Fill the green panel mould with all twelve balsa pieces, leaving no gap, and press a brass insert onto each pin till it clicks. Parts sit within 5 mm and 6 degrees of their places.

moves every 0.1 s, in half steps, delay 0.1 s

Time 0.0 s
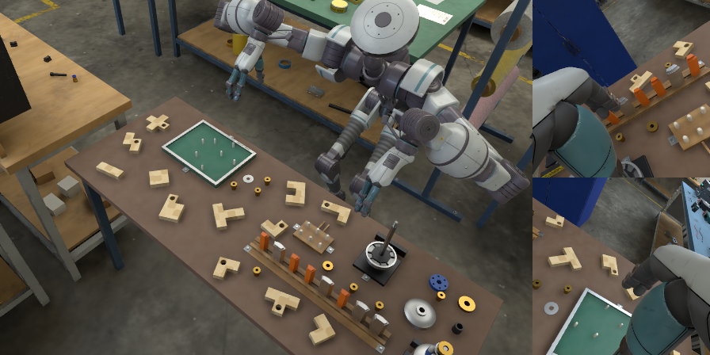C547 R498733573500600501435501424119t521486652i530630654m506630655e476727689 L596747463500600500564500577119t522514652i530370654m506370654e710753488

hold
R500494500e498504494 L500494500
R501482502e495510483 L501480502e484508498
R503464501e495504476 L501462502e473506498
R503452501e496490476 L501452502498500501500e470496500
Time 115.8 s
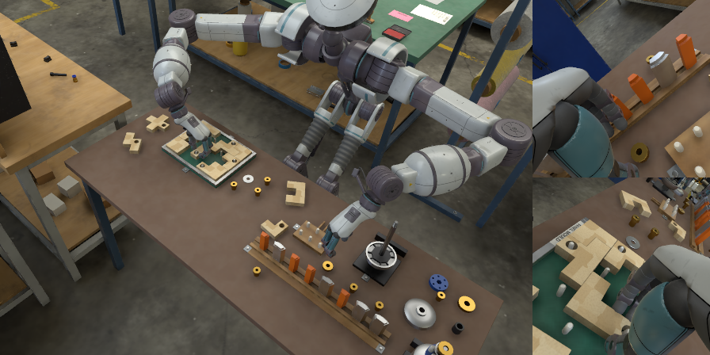C547 R453802563498600501582502442028t522531653i530580654m506578655e428738685 L573783443500600500577500564049t521477653i530408655m505408655e701719499

Rt500499500i501500500m500501500
R500502500i500501500
Rm500501500
Rt500500499i500501500m500501500
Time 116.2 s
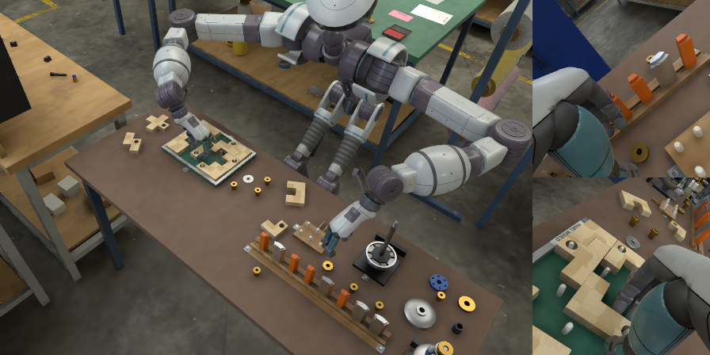C547 R453802563498600501581502442032t522528653i530581654m506580655e428738685 L573783443500600500577500564049t521477653i530408655m505408655e701719499

Rt500498500i500503500m500503500
Rt500494500i500508500m500509500
Rt500492500i500510500m500512499
Rt500495500i500507500
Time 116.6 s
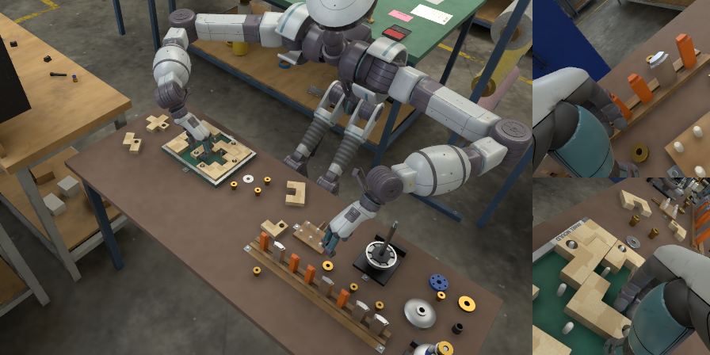C547 R453802563498600501581502442045t522523653i530589655m506588655e428738685 L573783443500600500577500564049t521477653i530408655m505408655e701719499

Rt499500500
Rt500502500m500501500
R500496500
R500492500t500501500
R500476500
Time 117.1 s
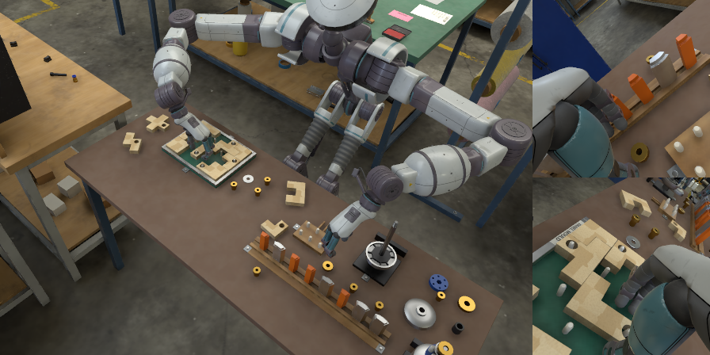C547 R453802563498600501581502442049t522523653i530592655m506593654e428738685 L573783443500600500577500564049t521477653i530408655m505408655e701719499

R500456500e498480501
R500458500
R500478500
hold
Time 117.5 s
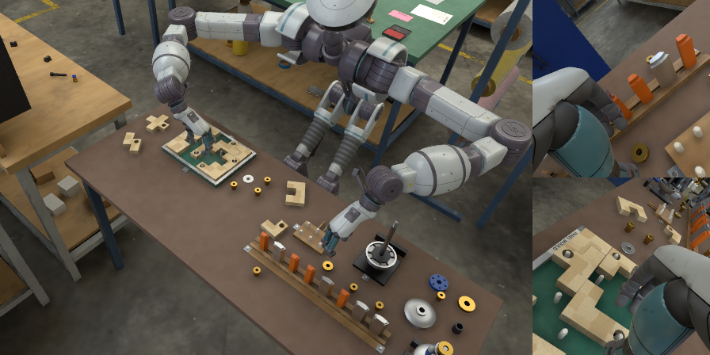C547 R453795563498600501582502442049t521523653i530592655m506592654e428735685 L573783443500600500577500564049t521477653i530408655m505408655e701719499

hold
hold
hold
Re499492498
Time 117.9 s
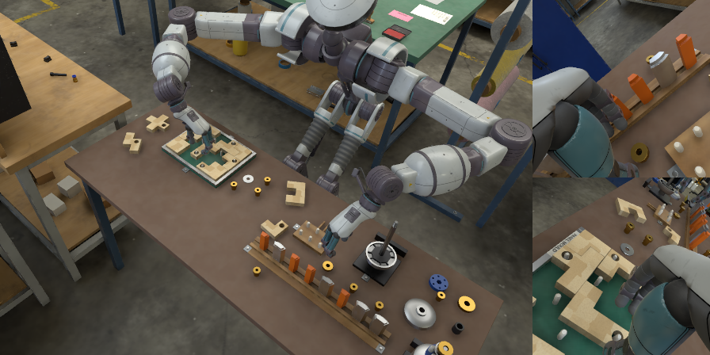C547 R453795563498600501582502442049t521523653i530592655m506592654e428735685 L573783443500600500577500564049t521477653i530408655m505408655e701719499

Re497474499
Re497462497
Re497462499
Re498462494
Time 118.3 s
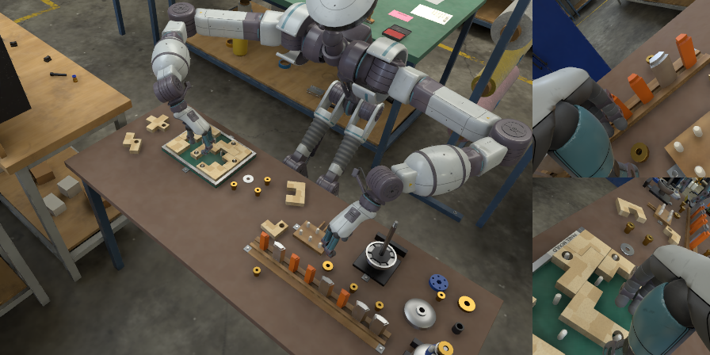C547 R453795563498600501582502442049t521523653i530592655m506592654e427729685 L573783443500600500577500564049t521477653i530408655m505408655e701719499

Re498466496
Re498462496
Re499462498
Re500462494
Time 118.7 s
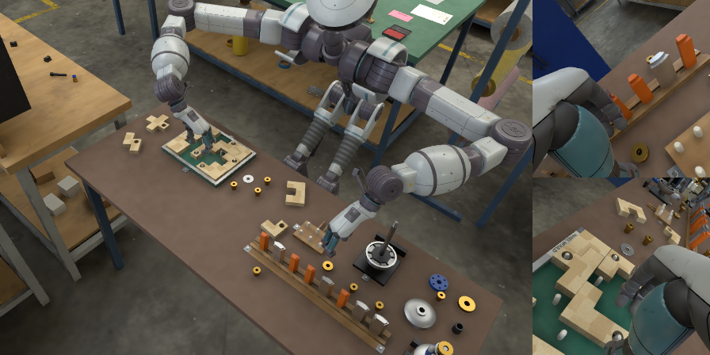C547 R453795563498600501581502442049t521523653i530592655m506592654e427722684 L573783443500600500577500564049t521477653i530408655m505408655e701720499

Re500462494
Re500460494
Re501462491 Le500502500
Re502462488
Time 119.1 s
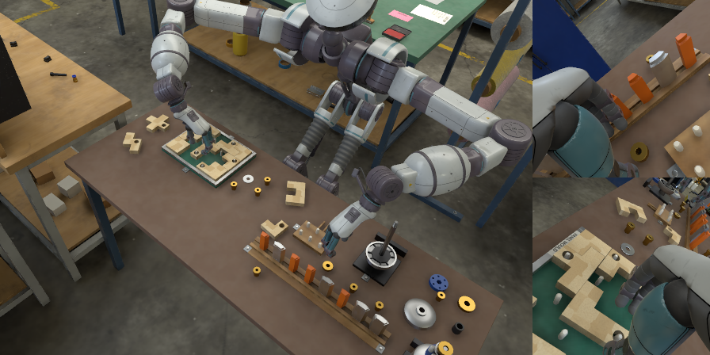C547 R453795563498600501581502442049t521523653i530592655m506592654e427714683 L573783443500600500577500564049t521477653i530408655m505408655e701719499

Re503460490
Re503458492
Re504460488
R501498497e504456483
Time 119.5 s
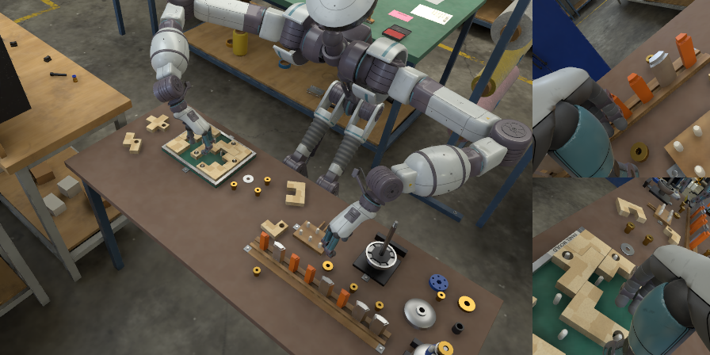C547 R453795563498600501581502442049t521523653i530592655m506592654e428706681 L573783443500600500577500564049t521477653i530408655m505408655e701720499

Re504464488
hold
hold
hold
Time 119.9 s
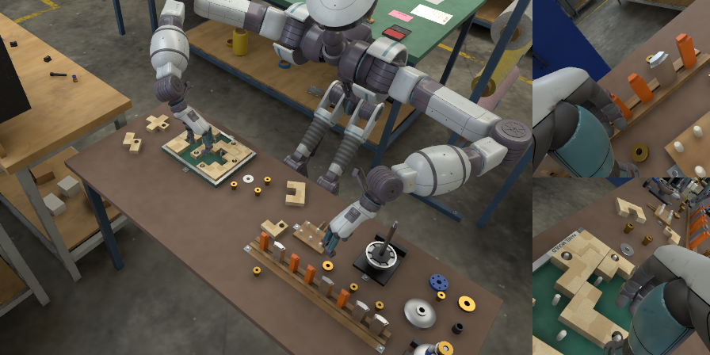C547 R453795563498600501581502442049t521523653i530592655m506592654e428701679 L573783443500600500577500564049t521477653i530408655m505408655e701719499

R496490502500504500500t500498500i500503500m500502500
R492480501500510500500t500494500i500506500m500506500e502506521
R480472504500522500500t500491500i500509500m500509500e503522540
R468472507500534500500t500489500i500510500m500510500e505534554
R453474511499548498500t500489500i500511500m500510500e509540563
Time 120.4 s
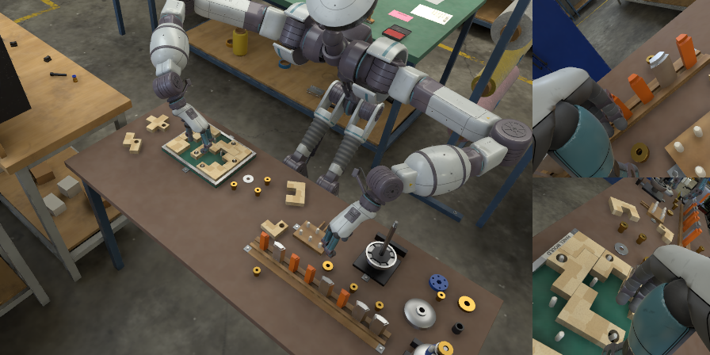C547 R451791563498600502575502434063t521516653i530600655m506600654e429705685 L573783443500600500577500564049t521477653i530408655m505408655e701719499

R444476512497558499500t500489500i500511500m500511500e514532570
R439484514498564501500t500489500i500511500m500511500e516530565
R440484512498566501500
R437488511500566500500
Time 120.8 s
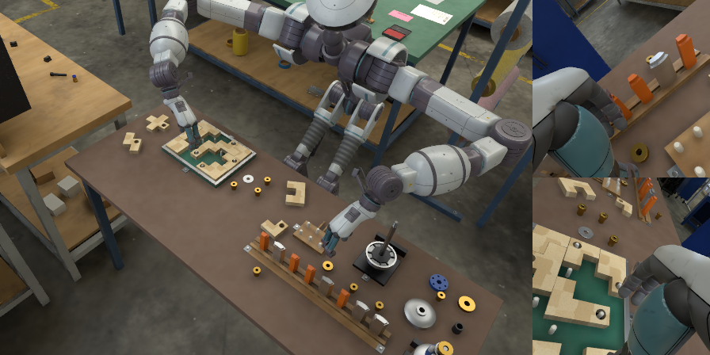C547 R439787565500600502543502410091t521503653i530614655m506614654e431711698 L573783443500600500577500564049t521477653i530408655m505408655e701720499

R437490511498566501500
R438496512498566501500e512518540
R438498512499566503500
R438498512499566503500
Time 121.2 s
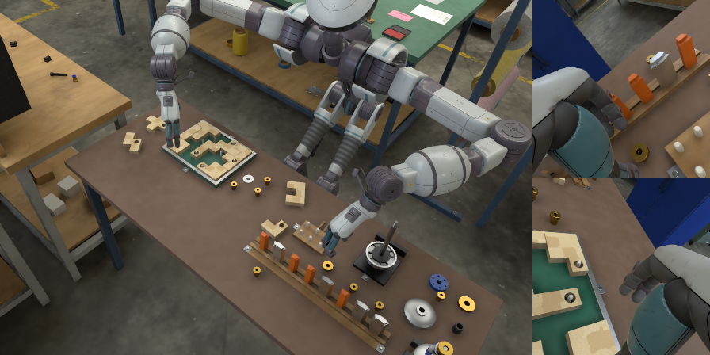C547 R427785568501600501499501400095t521500653i530616655m506616654e434713706 L573783443500600500577500564049t521477653i530408655m505408655e701719499

R440502512501566502500
R440502512501566502500
R437504511499566503500
R438504512499566503500e497490488
